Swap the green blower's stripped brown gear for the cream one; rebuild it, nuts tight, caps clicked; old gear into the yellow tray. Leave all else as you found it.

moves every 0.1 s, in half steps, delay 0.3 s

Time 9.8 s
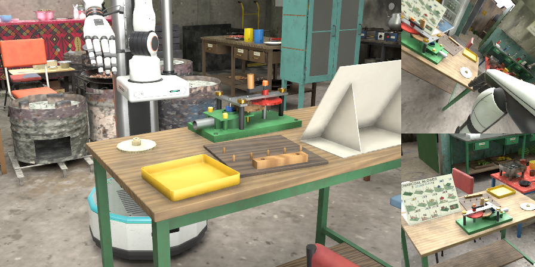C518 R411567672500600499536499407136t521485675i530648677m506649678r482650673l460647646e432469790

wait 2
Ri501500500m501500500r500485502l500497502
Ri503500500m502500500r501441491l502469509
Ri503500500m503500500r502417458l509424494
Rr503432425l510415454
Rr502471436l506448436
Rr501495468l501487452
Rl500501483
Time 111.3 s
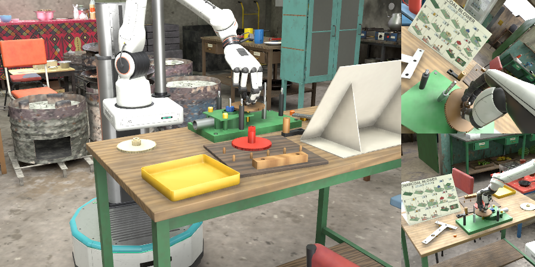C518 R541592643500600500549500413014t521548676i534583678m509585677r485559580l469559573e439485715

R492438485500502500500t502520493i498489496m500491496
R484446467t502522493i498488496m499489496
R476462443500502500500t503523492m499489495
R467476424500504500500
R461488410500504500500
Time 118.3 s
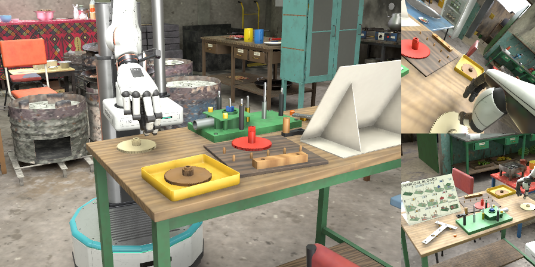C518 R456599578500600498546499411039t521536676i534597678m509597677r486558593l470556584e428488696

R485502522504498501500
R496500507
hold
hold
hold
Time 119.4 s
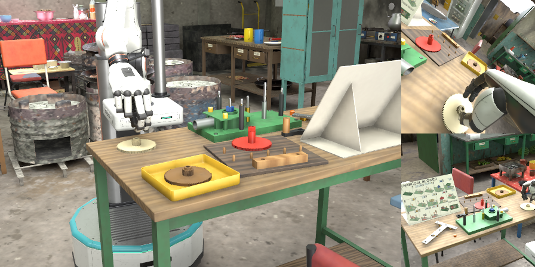C518 R449601591500600501549501413039t521536676i534597678m509597677r486558593l470556584e426485706

hold
R499504499
R494516495
R493530493499500499500t500504500i500494500m500496501
R493540496
R496540499t500504500i500494500m500495500
R497532500t500504500i500494500m500494500
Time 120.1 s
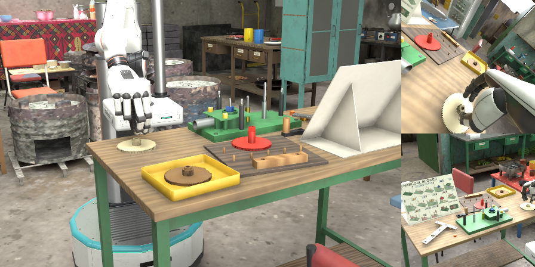C518 R448603589500600501549500413038t521537676i534596678m509597677r486558593l470556584e426486704

R499520501i500494500m500494500
Rt500503500i500494500m500495500
Rt500504500i500494499m500494499
Ri500494500m500495500
Rt500499500i500499500m500495500
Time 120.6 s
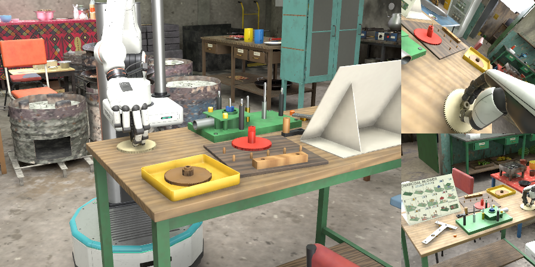C518 R447612589500600500549500413022t522543676i534586678m509588678r486558593l470556584e425487698

Rt500505499i499497499m500499499
Rt501515496i498494497m500496497r500500497l500500498
Rt502524493i498490496m500492496r500500496l501500496
Rt501518495i498491497m500493497r500500496l501501496
Rm500492497r500500496l501501496
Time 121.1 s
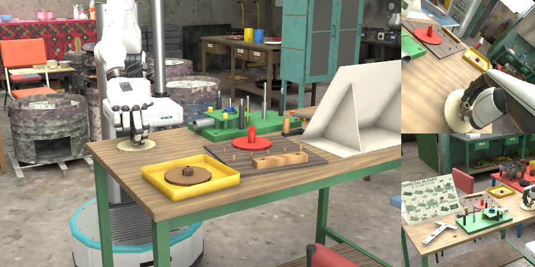C518 R447612589500600500549500413017t522544677i534582678m509583678r486558593l470556584e425487699

Rr500500496l501501496
R503490503i498490497r500501496
R509478505r500501496l500501497
R520462513r500501496l500501497
R536452523
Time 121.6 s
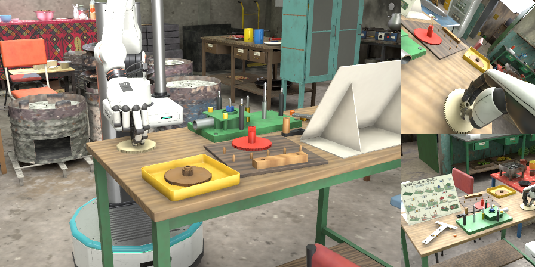C518 R447612589500600500549500413015t522546676i534582678m509583678r486557586l470557578e425487698

R554446533t502519494i498490496m499491496r499501497l500501497
R570448542t502522493i498488496m499490496
R578450548t502524492i498487495m499489495r499502498l500501498
R583452549500500500500
R584456550r500502499
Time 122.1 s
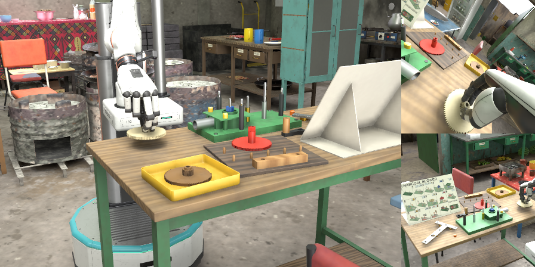C518 R457601594500600500549499413014t522546676i534582678m509583677r486559581l469558573e427485708

R586460552
R584462550
R584462550
R587464550503500500500
R590466553
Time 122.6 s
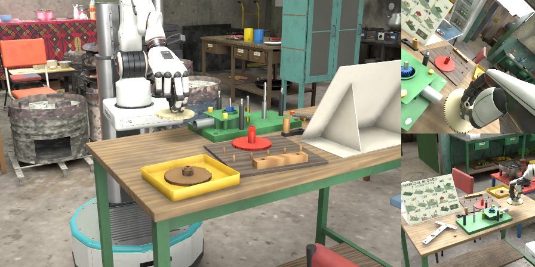C518 R480589608500600499549499413014t522547676i535581678m509582677r486561580l469559572e426483722

R590470553501500499500
R588472552
R588474552
R588478552
R590480553
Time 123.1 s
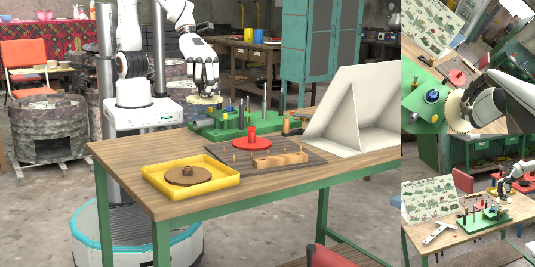C518 R505580622499600499549500413014t522547676i535581678m509582677r486561580l469559572e424484726

R591484554
R586494552
R575506545
R558516534
R536526523
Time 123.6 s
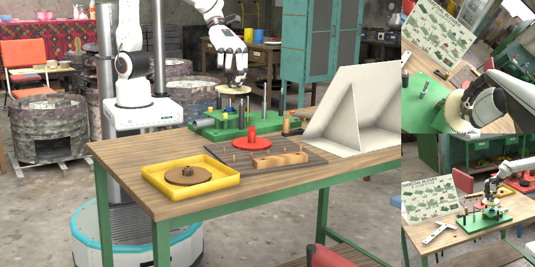C518 R530575636500600499549500413014t522547676i535581678m509582677r486561580l469559572e428484722

R515522511
R503510506
R497500500499500499500
hold
hold
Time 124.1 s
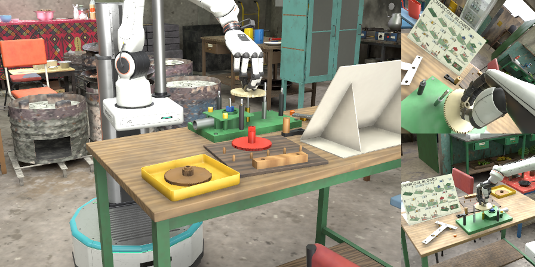C518 R541581643500600500549500413014t522547676i535581678m509582677r486561580l469559572e435484718

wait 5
R496498499
R493500499
R493502499500500497500
R496506499
R497510500
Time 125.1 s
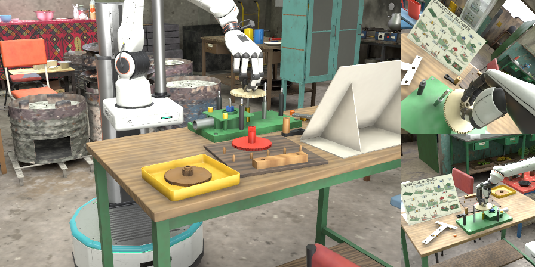C518 R541581643500600499549500413014t522547676i535581678m509582677r486561580l469559572e435484718

R499510501
R499508501
R497508500
R497510500
R497510500
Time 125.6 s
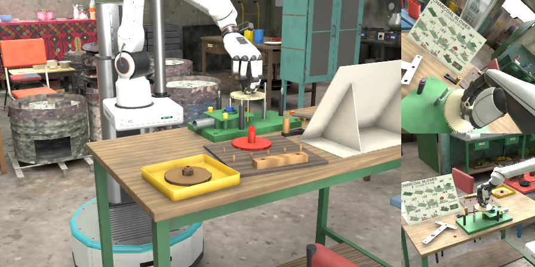C518 R541583642501600499549499413014t522547676i535581678m509582677r486561580l469559572e435484718

R497508500
R497508500
R497508500
R497508500
R497508500
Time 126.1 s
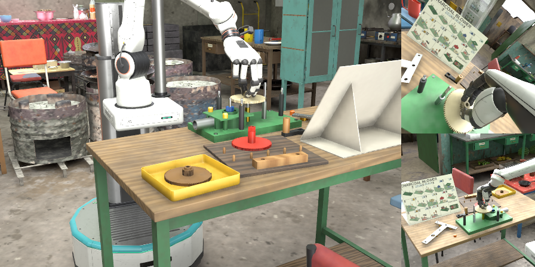C518 R541586642501600499549499413014t522547676i535581678m509582677r486561580l469559572e436484717

R497510500
R497508500
R497508500
R497510500
R497510500
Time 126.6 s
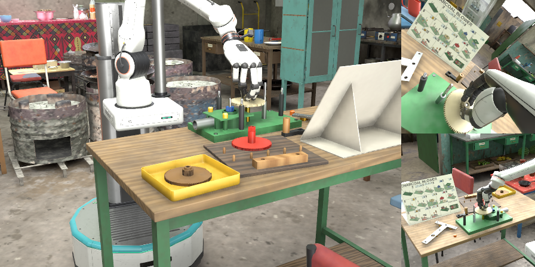C518 R541589642501600499549499413014t522547676i535581678m509582677r486561580l469559572e437485716

R499508501
R499508501
R497506500
hold
hold
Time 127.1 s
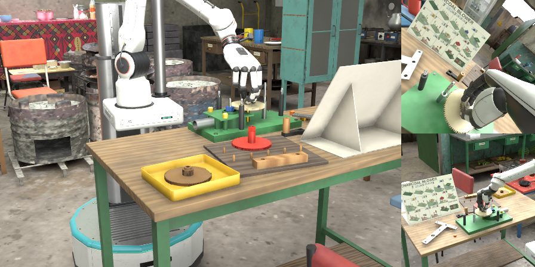C518 R541592642501600500549499413014t522547676i535581678m509582677r486561580l469559572e438485716

Rt502521493i497489496m499490496
R497498500t501510497i499495498m500496498
Rt500499500i501500500m501500500
R497496500t500499500i500501500m500501500
R497494500t500499500i500502500m500502500
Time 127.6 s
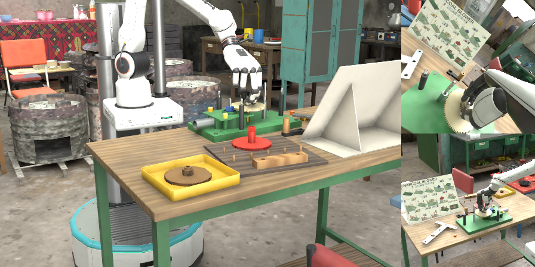C518 R541593642501600499549499413014t522547676i534581678m508582677r486561580l469559572e439485716

R497490500t500499500i499502500m500502500
R499474501t500497500i500503500m500504500
R499454499i500505500r500499502l500499502
R501442487t500493500i500510500m500508500r500500505
R503436470i499509500m500508500r500498505l500499506
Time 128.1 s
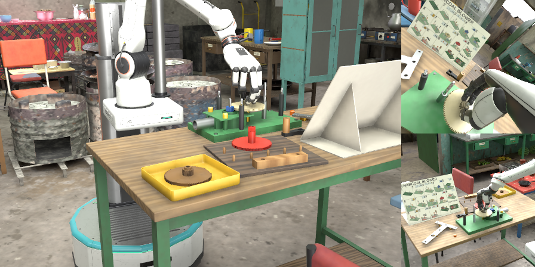C518 R541592642501600499549499413020t522544676i535584678m509585678r486561580l469559572e438485716

R508448444501500501500m500507500r500497509l502496506
R509466422l501498508
R510484403i500501500r500499507
R508496396r500500503l500501504
R506510396r500500502l501500502
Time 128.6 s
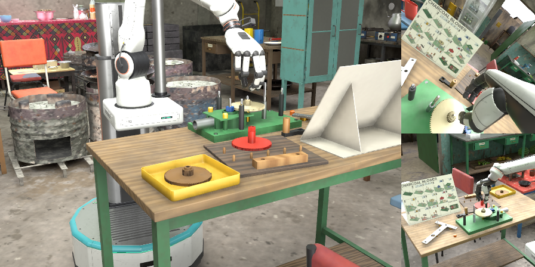C518 R542577634501600500549499413037t522537676i534595678m509596678r486558588l470555579e437485716

R500520397499500499500r500500501
R496530401
R490538404t500501500l500500501
R482544416
R476544429
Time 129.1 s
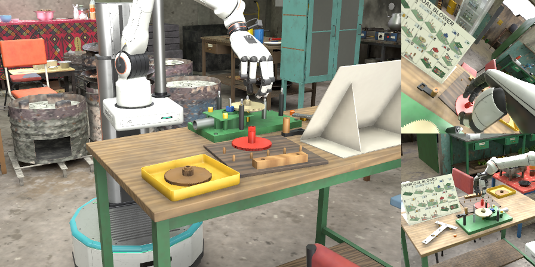C518 R544579606500600501549501413038t522536676i534596678m509596678r486557593l470556584e449489702

R477538449
R480528468
R489514485
hold
hold
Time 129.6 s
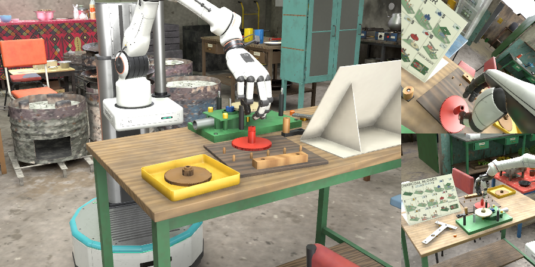C518 R540591586500600501549501413038t522537676i534596678m509596678r486557594l470556585e455496688

R497498503500500500500
hold
hold
R500512503
R500530506t499502500i500497500m500498500
R499548504t499504500i500495500m500495500
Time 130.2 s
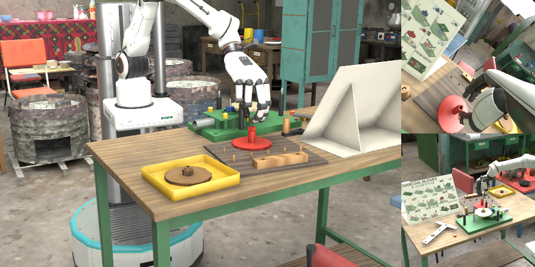C518 R539592585500600500549500413038t522537676i534596678m509596678r486557594l470556585e455497687

R499552501t500504500i500495500
R497544500t500504500i500494500m500495500
R496530502t500504500i500494500m500495500
R497514503i500494500m500495500
R499502501t500504500i500494500m500495500
